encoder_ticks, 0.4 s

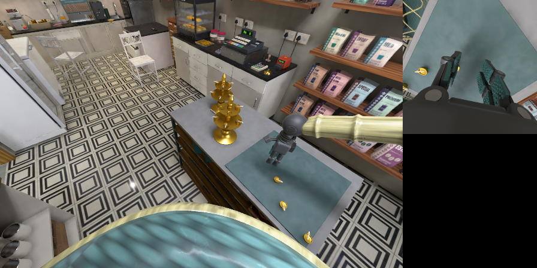R joints 109 39 52 115 94 61 -13, 651 -142 1000, 0 0 -100, 99 -12 0, 47. Torso joints 795. Base. Camera 123 30 1642, 62 26 -74, 39 -92 0
3293,2491,2641,3361,3112,2741,1904,47,795,0,0,2048

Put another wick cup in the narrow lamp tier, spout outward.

3267,2550,2580,3408,3024,2698,1975,47,795,0,0,2048
